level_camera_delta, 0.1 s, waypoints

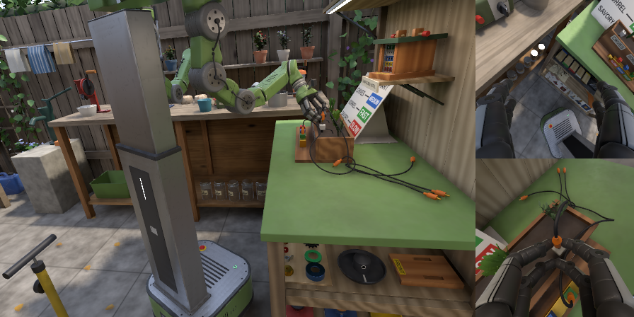R 321 297 1089, 40 75 -52, -85 10 -51, 9, tips 18 -8 146, 18 17 147, -18 5 145, -18 -5 145. L -121 224 1595, 59 80 -1, 42 -32 -85, 126, tips 18 74 147, 18 -74 147, -18 -74 147, -18 74 147. Base. Camera 451, -4 38 92, 100 9 0

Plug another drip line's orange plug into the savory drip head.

R499503499500500500491t500514493i499475489m500482490r500518490 L501500500500500500500 B499500500
